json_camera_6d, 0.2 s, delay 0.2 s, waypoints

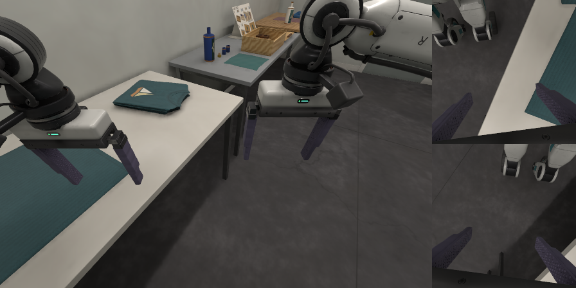R 140 21 398, 0 71 71, -100 0 0, 128. L -244 75 381, 0 71 71, -100 0 0, 128. Base. Head 0 45. Camera 1306, 0 -71 -71
{"right": {"position": [0.140, 0.021, 0.398], "rotation": [-0.002, 0.706, -0.708, -1.000, -0.001, 0.002], "gripper": 0.128}, "left": {"position": [-0.244, 0.075, 0.381], "rotation": [0.001, 0.709, -0.705, -1.000, 0.002, 0.000], "gripper": 0.128}, "base": [0.000, 0.000, 0.000], "head": [0.001, 0.786]}

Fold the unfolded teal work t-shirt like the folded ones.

{"right": {"position": [0.141, 0.021, 0.398], "rotation": [-0.002, 0.707, -0.707, -1.000, -0.002, 0.001], "gripper": 0.128}, "left": {"position": [-0.244, 0.075, 0.381], "rotation": [0.001, 0.708, -0.706, -1.000, 0.001, 0.000], "gripper": 0.128}, "base": [0.000, 0.000, 0.116], "head": [0.000, 0.786]}
